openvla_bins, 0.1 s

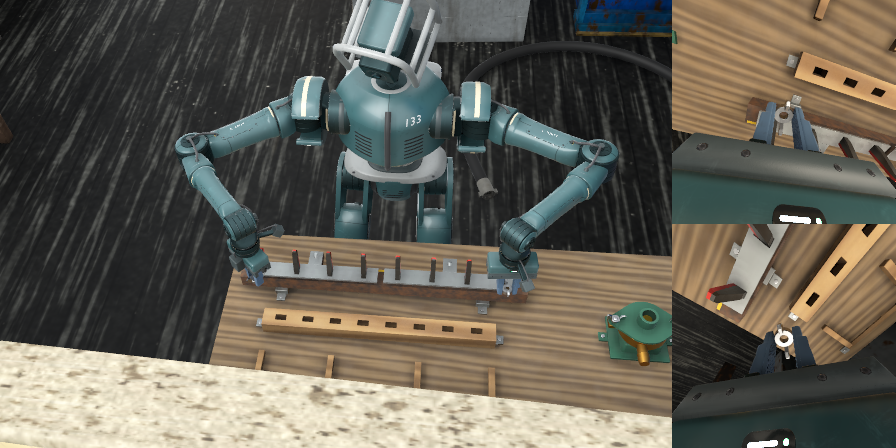R -203 133 1736, 8 63 77, 65 55 -52, 24. L 414 156 1668, 7 63 77, -100 1 9, 24. Base. Camera 1589, -7 -62 -78

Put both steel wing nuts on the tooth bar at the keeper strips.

147 119 127 125 102 98 0 111 117 128 125 105 100 0 128 128 128
